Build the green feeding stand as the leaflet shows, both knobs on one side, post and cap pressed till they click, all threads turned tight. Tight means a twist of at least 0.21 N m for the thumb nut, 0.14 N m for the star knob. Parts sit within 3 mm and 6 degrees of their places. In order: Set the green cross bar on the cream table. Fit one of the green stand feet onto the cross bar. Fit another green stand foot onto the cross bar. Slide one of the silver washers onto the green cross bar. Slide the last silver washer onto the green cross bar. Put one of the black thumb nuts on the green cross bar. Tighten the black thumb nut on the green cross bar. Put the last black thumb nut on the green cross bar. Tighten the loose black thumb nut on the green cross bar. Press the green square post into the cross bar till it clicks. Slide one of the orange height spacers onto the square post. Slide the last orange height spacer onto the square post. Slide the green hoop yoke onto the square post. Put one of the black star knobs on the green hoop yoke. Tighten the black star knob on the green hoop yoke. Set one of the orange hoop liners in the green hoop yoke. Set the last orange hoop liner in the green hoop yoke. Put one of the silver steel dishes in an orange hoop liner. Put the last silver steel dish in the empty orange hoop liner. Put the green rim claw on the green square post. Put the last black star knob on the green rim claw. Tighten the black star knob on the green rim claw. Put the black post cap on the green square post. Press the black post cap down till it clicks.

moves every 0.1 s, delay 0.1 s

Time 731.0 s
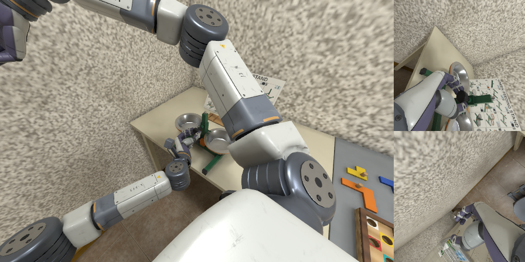C544 R379510319432500426472592526033t515523624i524571625m506570625r490540566l479539559e498514342 L493601354566500576574482436025t515473624i524432625m506433625r490459558l479460552e416593254 E453544

L500499500533500538500e507510497
L500498500534500538500e507511496
L500498499534500538500r500499499l500499499e509514494
L501499499534500538500e510514494
L501500499530500535500e509510497
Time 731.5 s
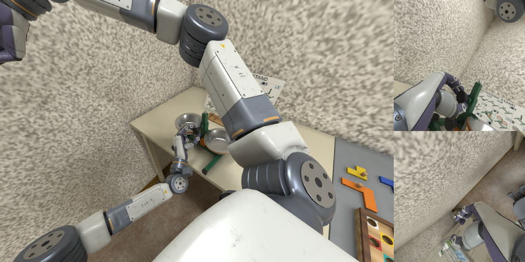C544 R379510319432500426472592526033t515523624i524571625m506570625r490540566l479539559e498514342 L493601354566500575554570454026t514474624i524433625m506434625r490458556l478459551e421600251 E453544

L500500499518500520500
hold
L500499500501500501500
hold
hold
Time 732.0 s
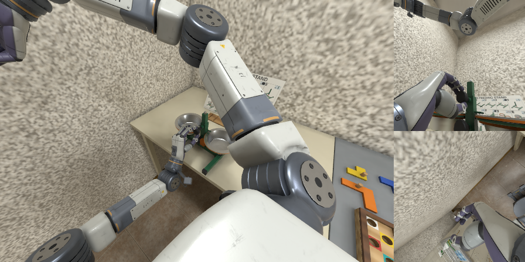C544 R379510319432500426472592526033t515523624i524571625m506570625r490540566l479539559e498514342 L494601354566500575533590472026t514473624i524433625m506433625r490457556l478458551e422600251 E453544

hold
hold
Le498491506
L500500500t500492498i499503499m500503499e497487509
Lt500497500i500501500m500501500e499494504
L500500500499500499500t500501500i500499500m500499500
